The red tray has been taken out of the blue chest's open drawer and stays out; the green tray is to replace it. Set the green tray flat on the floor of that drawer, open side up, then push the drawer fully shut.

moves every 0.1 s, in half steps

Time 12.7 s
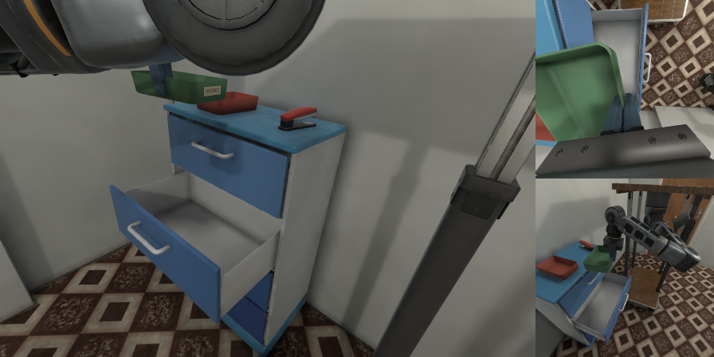C527 R440528392505600508451510413007e395507318

R449578466500526500500e505556422
R464596475500518500500e511556433
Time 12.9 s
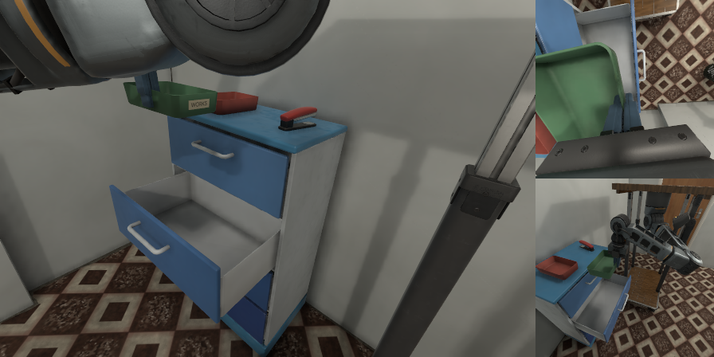C527 R435536388506600507443509419007e395512310

R479604485500512500500e518572452
R492608494e534606474
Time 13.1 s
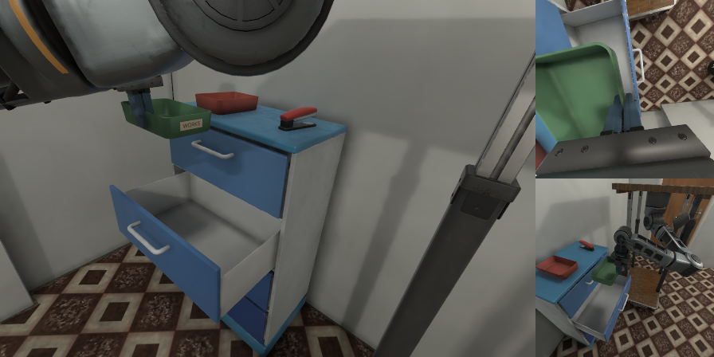C527 R432548386507600507439510422007e397520304

R498608499e549624482
R503608503e547600481
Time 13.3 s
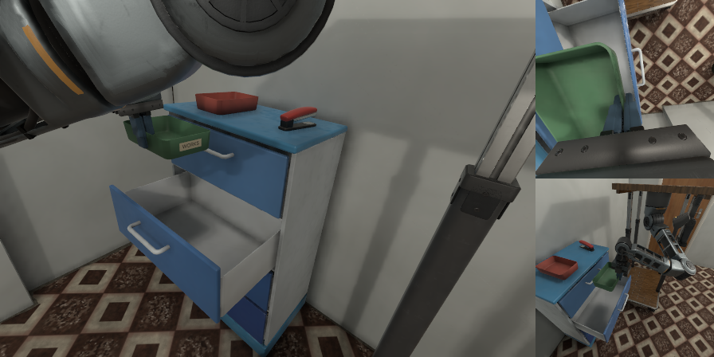C527 R431560386507600507438510422007e402533302

R505606505501500502500e529554477
R511604511e516528481
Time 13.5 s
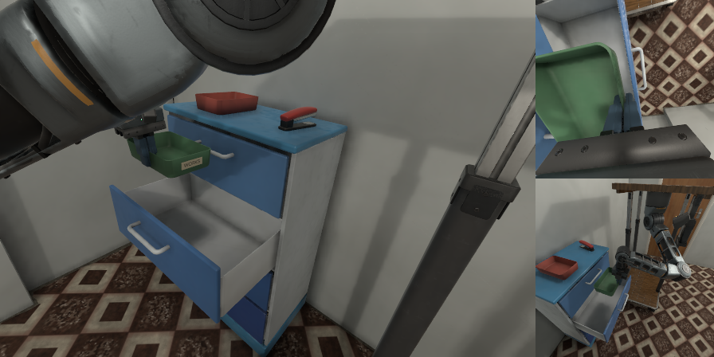C527 R432572387506600507438509422007e405540300

R515600517e512524492
R519596524502500499500e518532505
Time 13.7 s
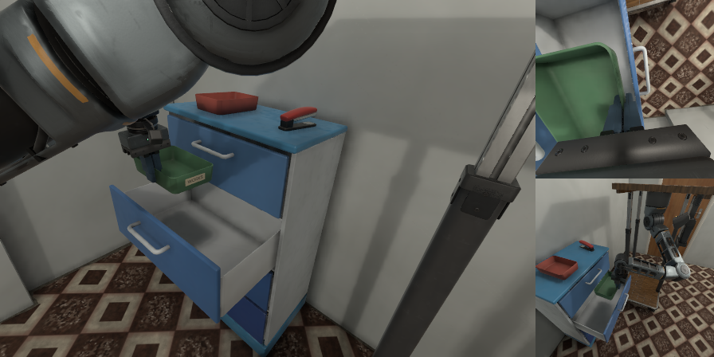C527 R433583388506600506438509422007e407542299

R523592529e525542516
R526590534e527542524
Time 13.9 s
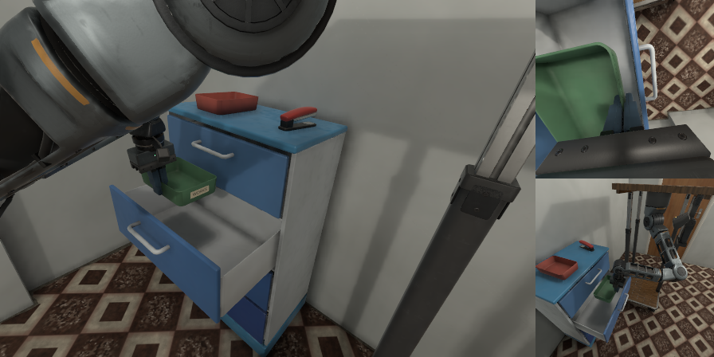C527 R436594391506600507438509422007e409546301

R528588536e528540527
R528588536e529538529
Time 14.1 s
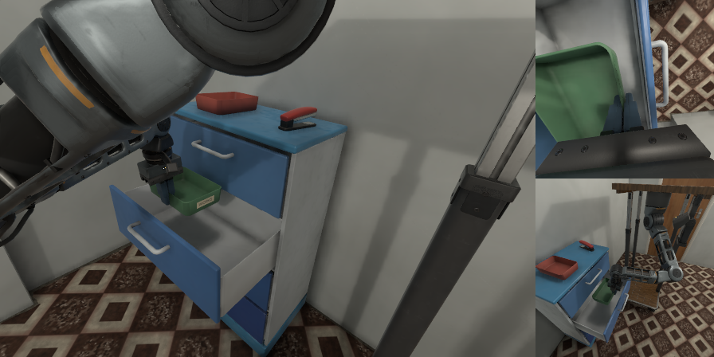C527 R439604395506600507438509422007e412551304

R528586536e529536529
R528586536e529536531
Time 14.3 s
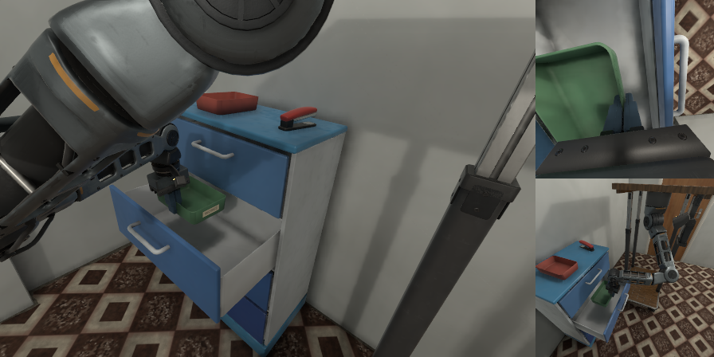C527 R442613399506600507438509422007e415555307

R528588536e532536533
R527586536e532532535
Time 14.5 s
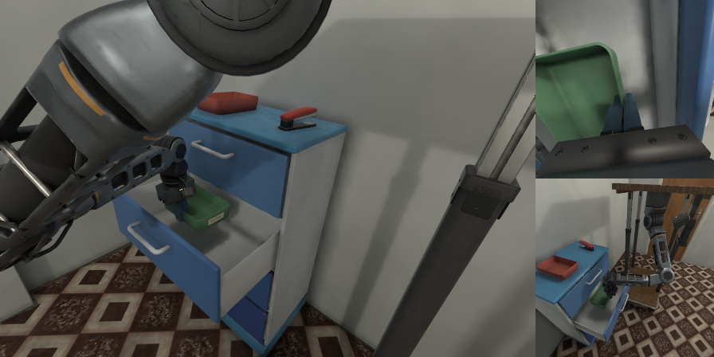C527 R445623402506600506438509422007e419558311

R526586534e532530535
R521584530e533528530
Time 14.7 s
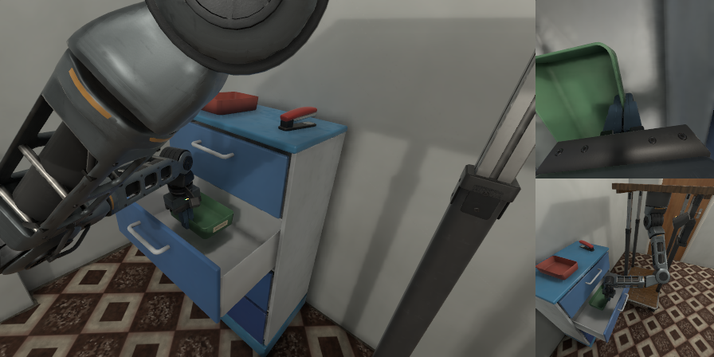C527 R447633406506600506438509422007e422562315

R517580524e532526526
R511566516502498499500
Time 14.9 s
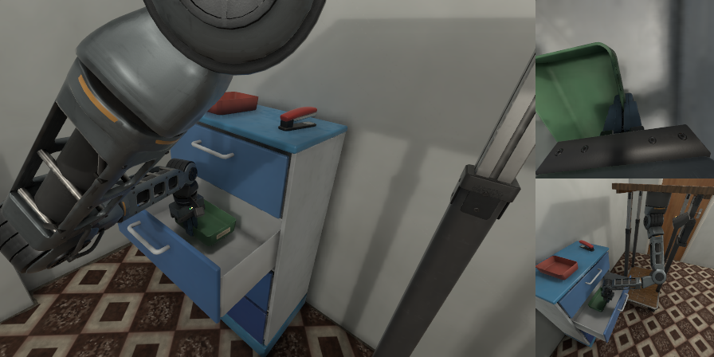C527 R449642408506600506438509422007e426564319

R504550507
R501530502
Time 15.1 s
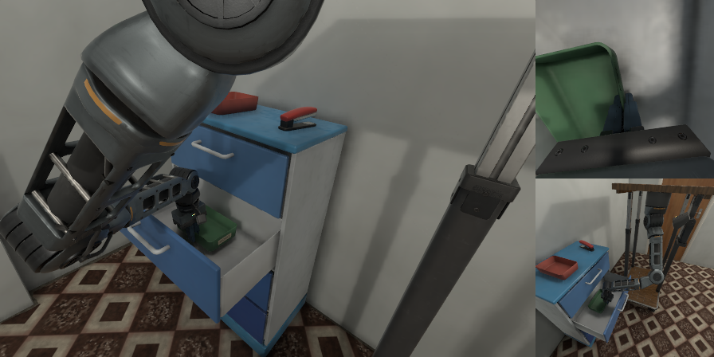C527 R450649409506600507438509422007e428566320

R502518499
R500506500
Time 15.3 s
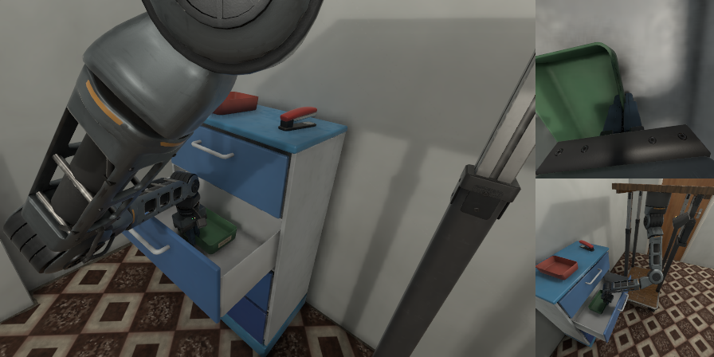C527 R450651409506600507438509422007e429566320

R500500500
hold
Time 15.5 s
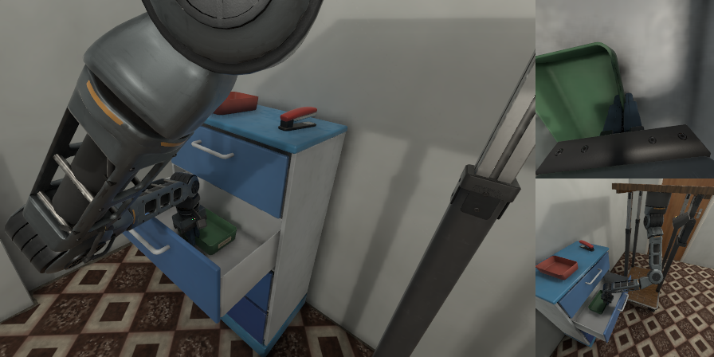C527 R450652409506600507438509422007e429567320

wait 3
R500496500
hold
R500496500
hold
R500496500
hold
R500498500
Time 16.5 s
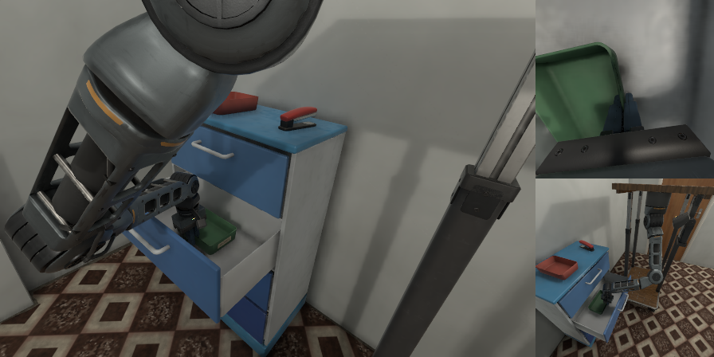C527 R450652409506600507438509422007e429566321

R502502499
R502506499
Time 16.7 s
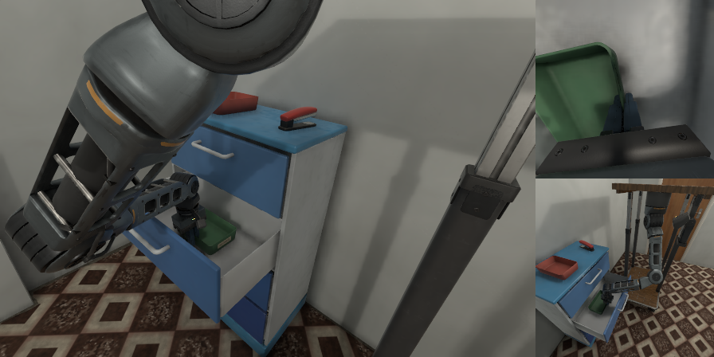C527 R450652409506600507438509422007e429566321

R502510499
R500496500
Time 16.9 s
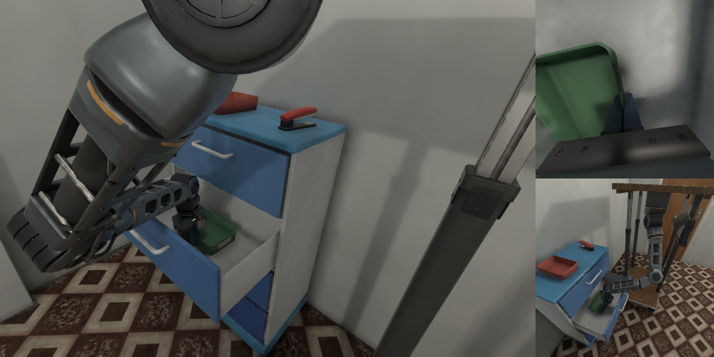C527 R450652409507600507438509422007e429567321

hold
hold
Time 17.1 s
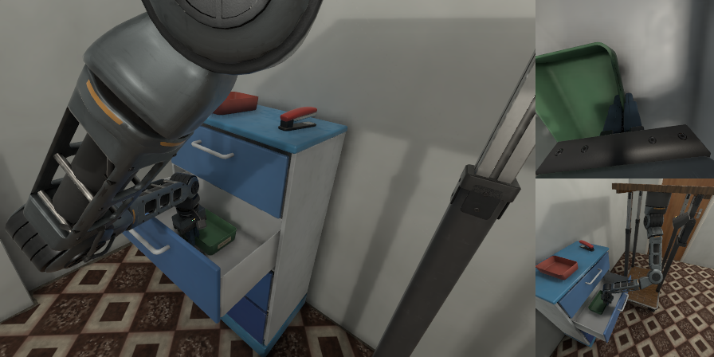C527 R450652409506600507438509422007e429566321

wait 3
R502498499500500500522
hold
hold
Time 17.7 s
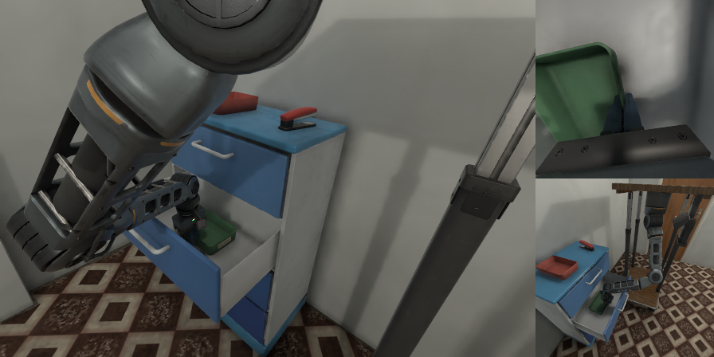C527 R450652409506600507438509422007e429566321

hold
hold
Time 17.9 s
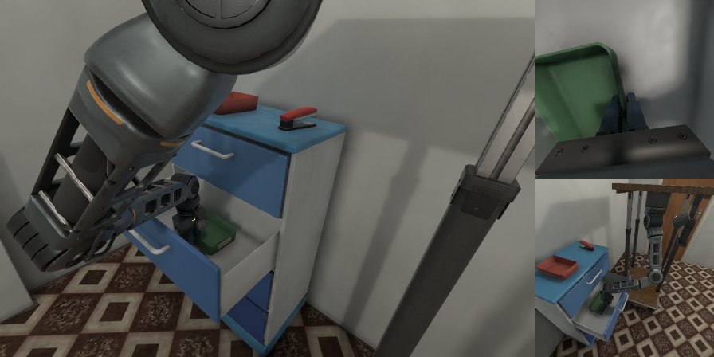C527 R450653409506600507438509422019e429566321

hold
hold
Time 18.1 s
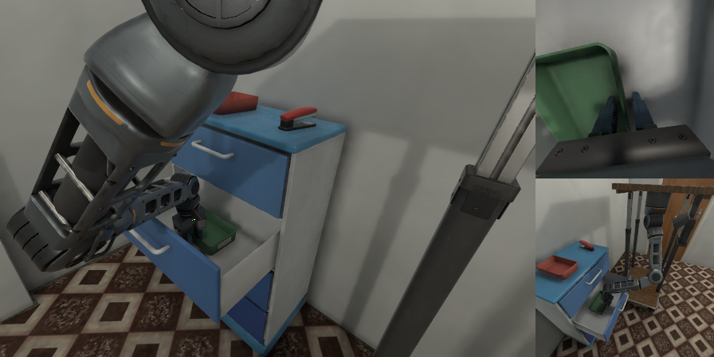C527 R450653409507600507438509422029e429566321

hold
R500494500
R499484498
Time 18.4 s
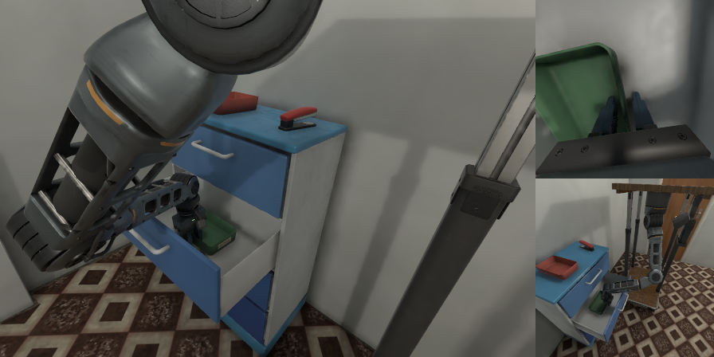C527 R450652409507600507438509422029e429566321

R499468496
R498444494
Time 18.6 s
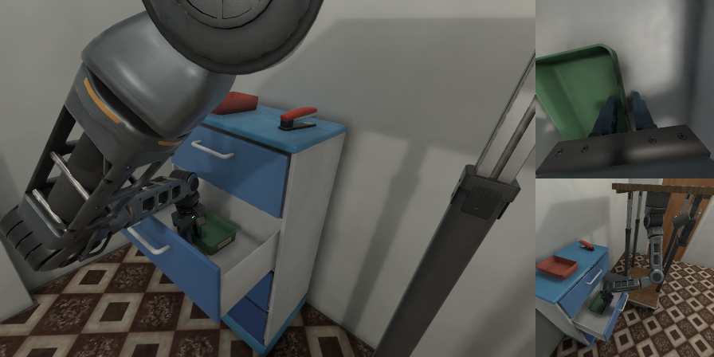C527 R450648409507600507438509422029e428565320

R498420494e477482484
R496404493e472478483
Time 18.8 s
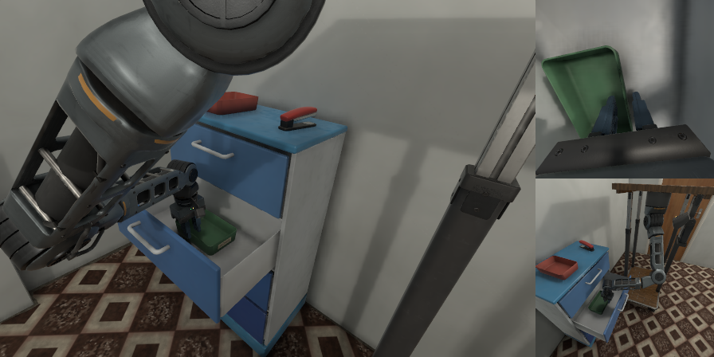C527 R449639409506600507438510422029e425563319

R493398489502500499500e470472481
R480396487503500497500e466468476
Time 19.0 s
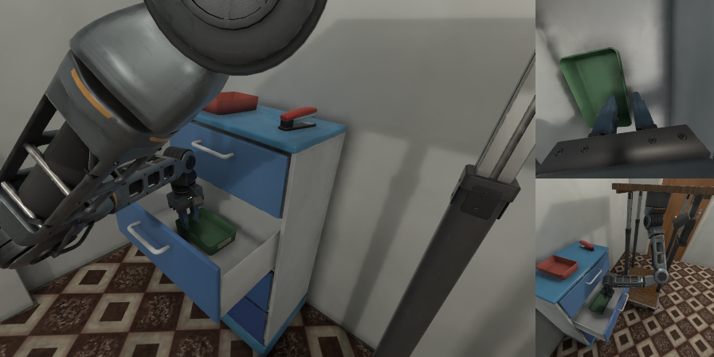C527 R448628408507599508438511422029e422561316

R470400483503502497500e467466470
R461404480505502495500e466466466
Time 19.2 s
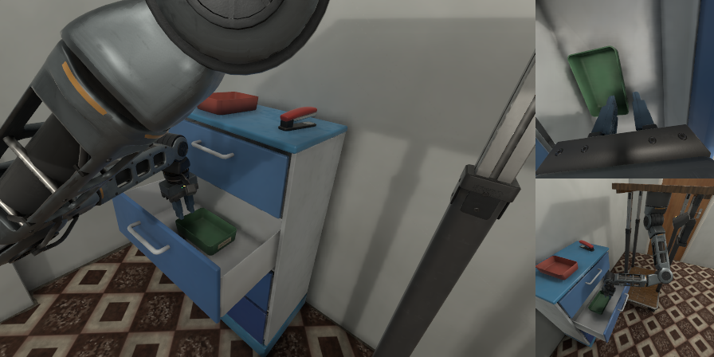C527 R444618406508599510438513423029e418557313

R457406479507500494500e469466461
R447412475509500493500e472470452
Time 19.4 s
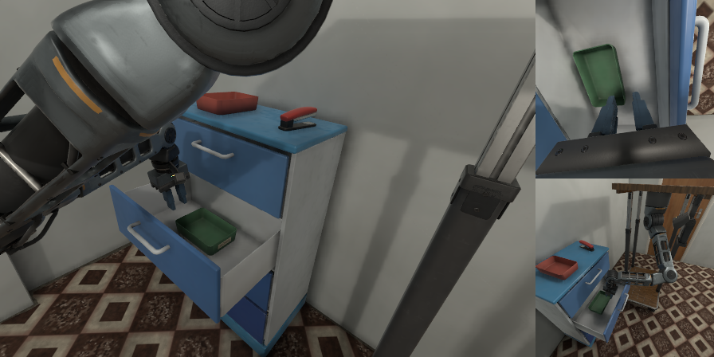C527 R439608404510599513439517423029e415554309

R438420471512500491500e478472442
R428438466513500488500e487478431
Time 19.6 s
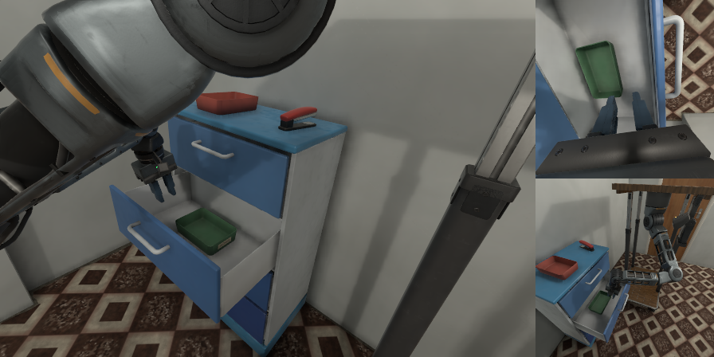C527 R431600401514597518439523424029e412551303

R419454462517500487500e498486424
R415474461519500486500e508496423
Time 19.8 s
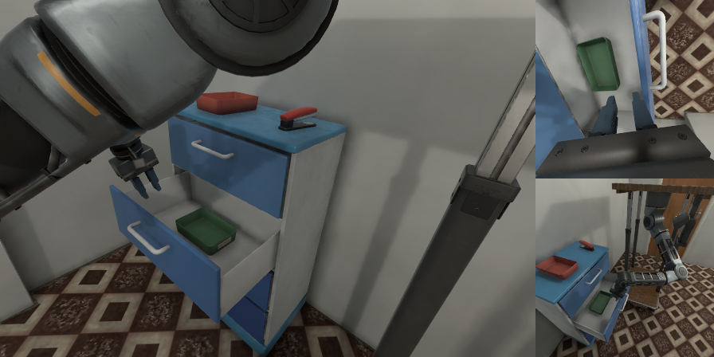C527 R422596397519595524441531426029e412549294

R412492460520500484500e516504429
R416510465520500484500e522514444
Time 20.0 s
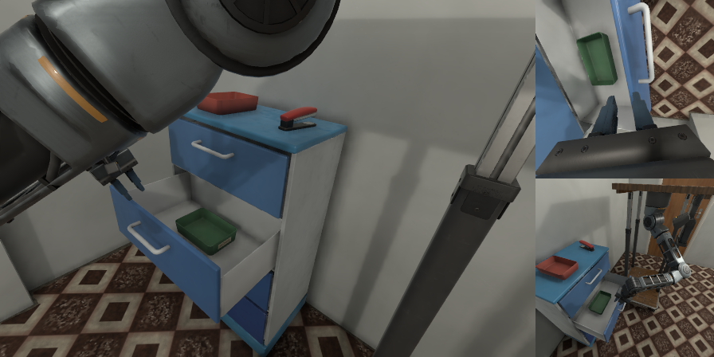C527 R413597392525592531443540428029e413549287

R424530471520500484500
R444554484519500486500
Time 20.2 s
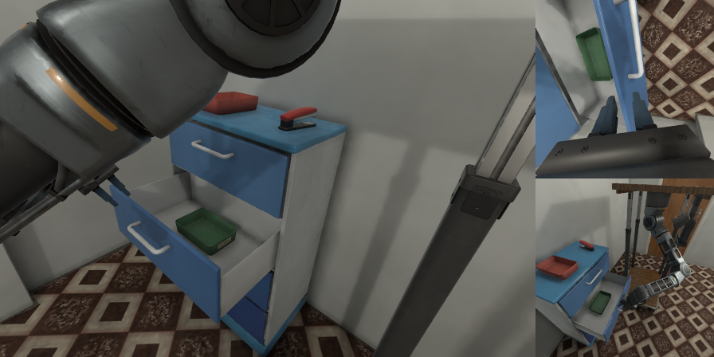C527 R405601390531587538446549432029e416551283

R459574495516500489500
R479582506512500492500
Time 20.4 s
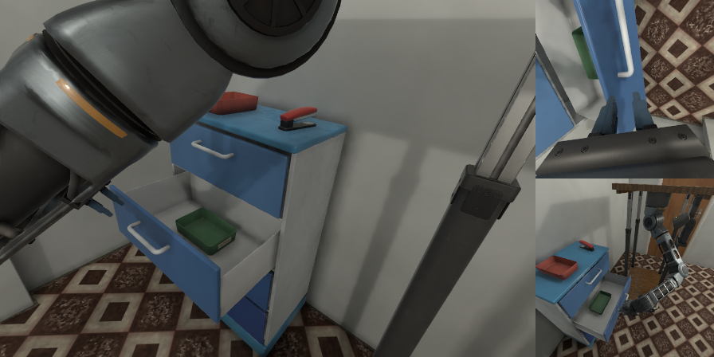C527 R402610390534584543447555435029e419555282

R491580511509498493500
R499562511505498496500
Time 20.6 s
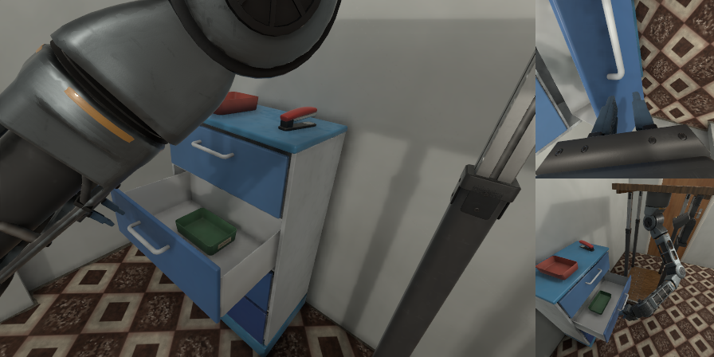C527 R401619391536581545449558436029e421558284

R500540508504500499500
R499518504
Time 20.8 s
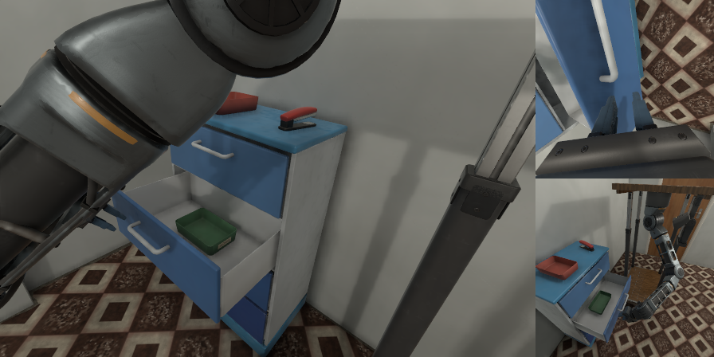C527 R401622392537581546449559437029e422560286

hold
hold
hold
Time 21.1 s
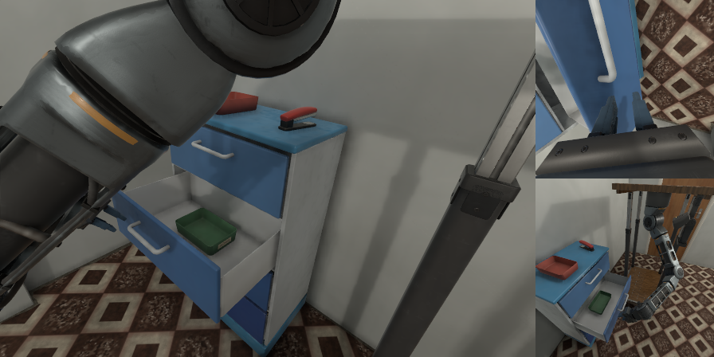C527 R401623392536581546449559437029e422560286

hold
R511496509e507508509
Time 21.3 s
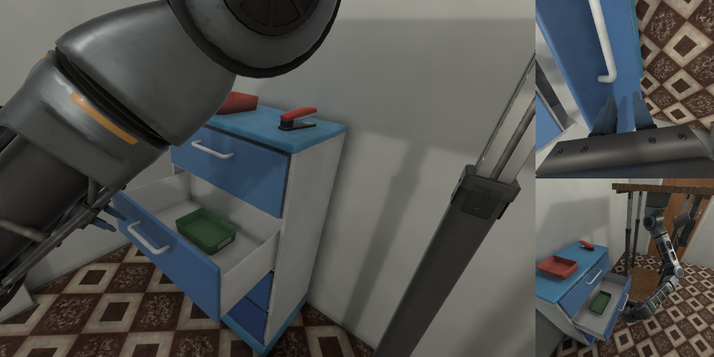C527 R401623392536581546449559437029e422560286

R518496520500498500500
R526498528
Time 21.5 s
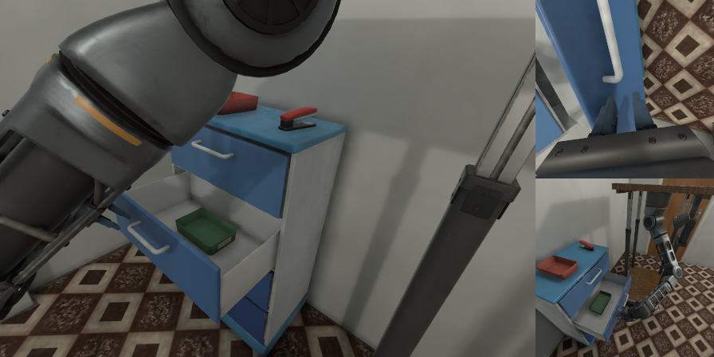C527 R403622395536581546450559437029e423561288

R527498532
R536496542
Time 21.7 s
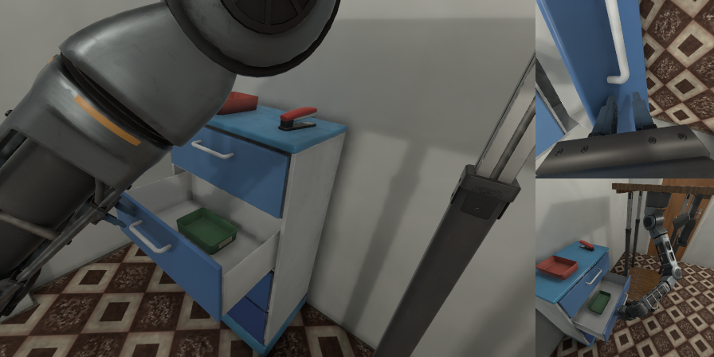C527 R406623398536581546450559436028e423562289

R545496556
R556496570
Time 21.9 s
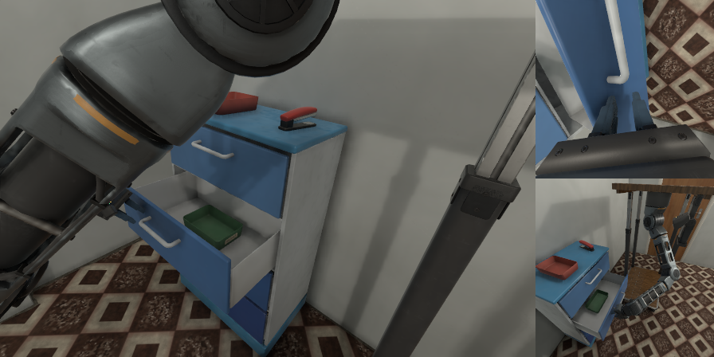C527 R411623404536581546450558436028e423562293

R563496578
R564496580501500498500e506510559
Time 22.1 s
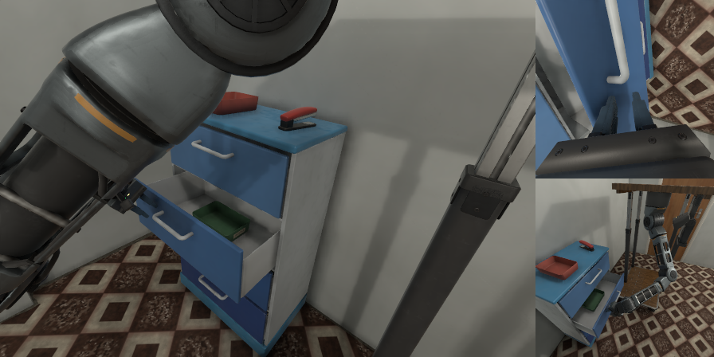C527 R418623413536581546450558436028e423562298

R564494580e507510562
R564494580e505504565
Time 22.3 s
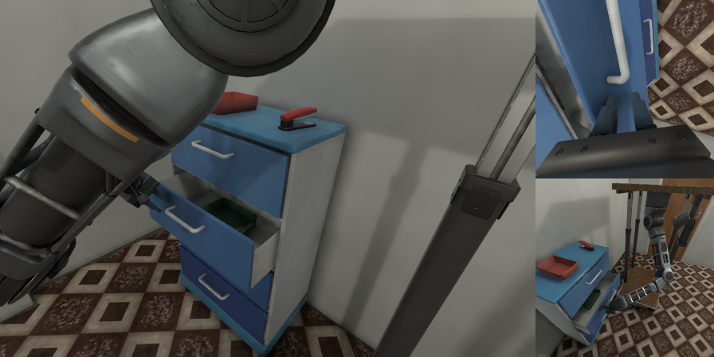C527 R424623421536581546450559436028e423564305

R564494580
R560494575
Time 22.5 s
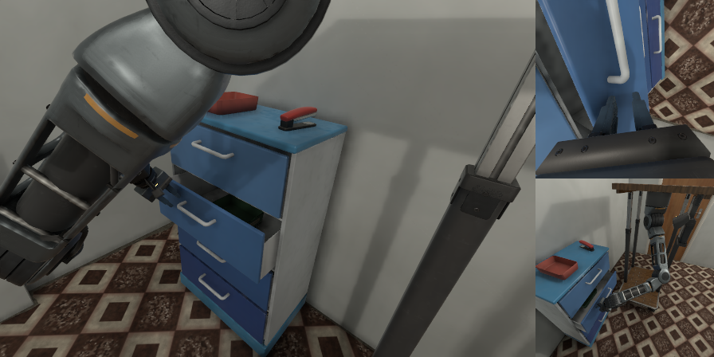C527 R431623429536581546450559436028e424563312

R555494570
R543494557
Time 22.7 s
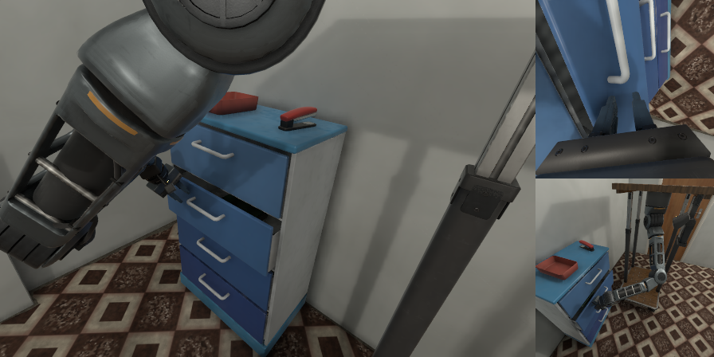C527 R436623436536581546450559436028e424563319

R532494541
R520494526
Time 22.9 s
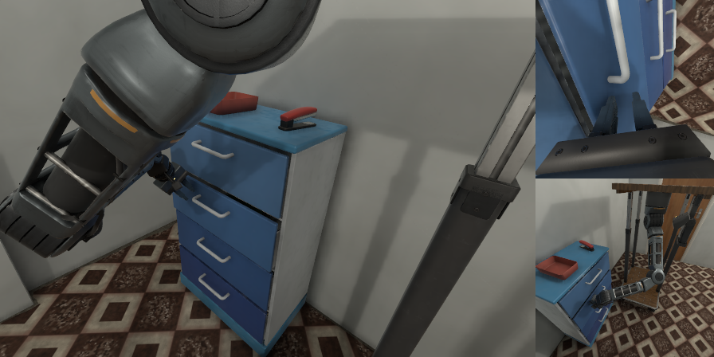C527 R438623439536581546450558436028e425562323

R512494515
R506496507
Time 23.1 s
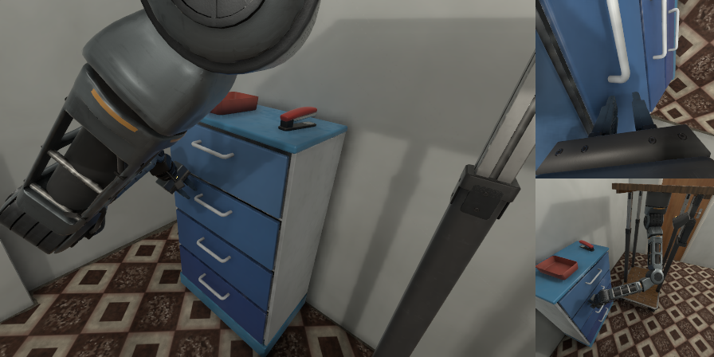C527 R440622441536581546450558436028e425562325

R505496505
R505496505
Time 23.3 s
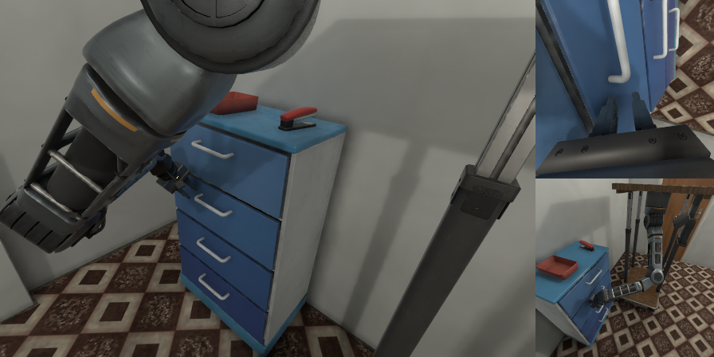C527 R440622441536581546450558436027e425562325

R505496505
R508496506
R508496508
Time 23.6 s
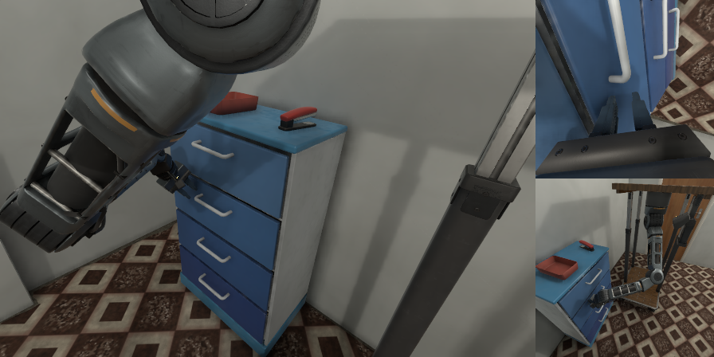C527 R440622441536581546450558436027e425562325

R509498510
R509498510
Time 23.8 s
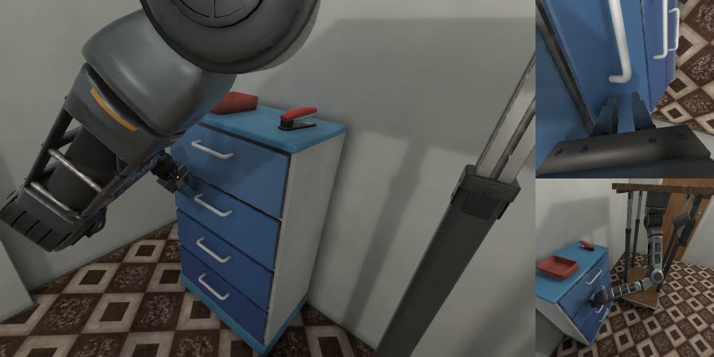C527 R440622441536581546450558436027e425561326

R512498513
R512498515
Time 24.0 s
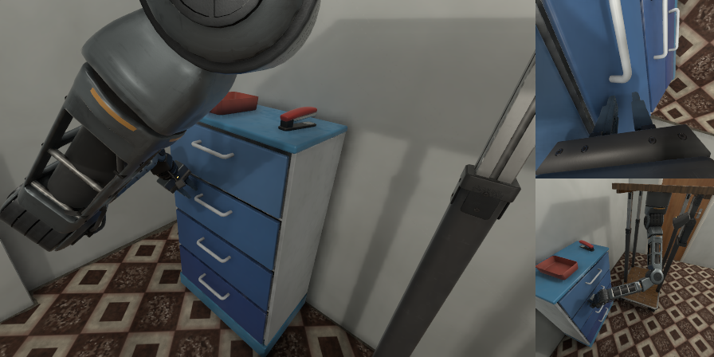C527 R440622441536581545450558436026e425561326

R512498515
hold
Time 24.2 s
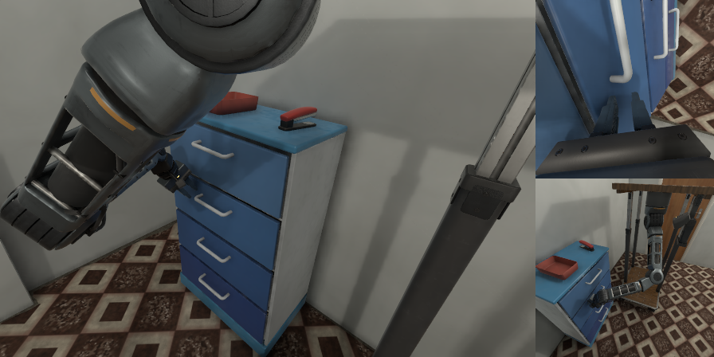C527 R440622442536582545450558436026e425561326

R512498513
hold
R511498509504498499505
R500496494e507512488
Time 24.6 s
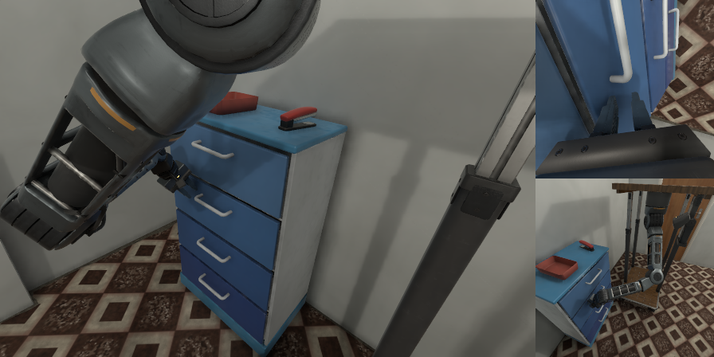C527 R440622441536581545450558436026e425561326

R489494474504500499514e504512470
R470488450502500499500e497508451
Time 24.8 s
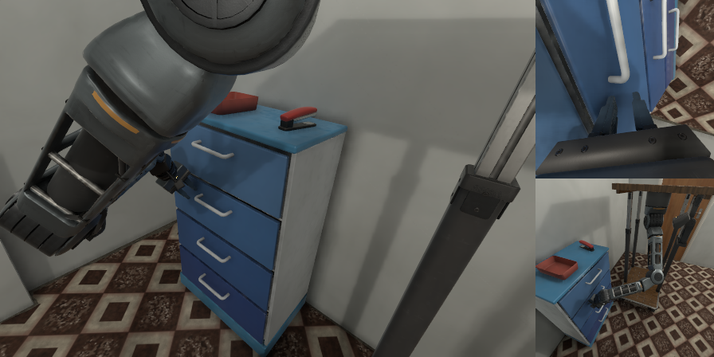C527 R439622439536581546450559436030e425563323

R453482434500500500534e491504438
R446474426
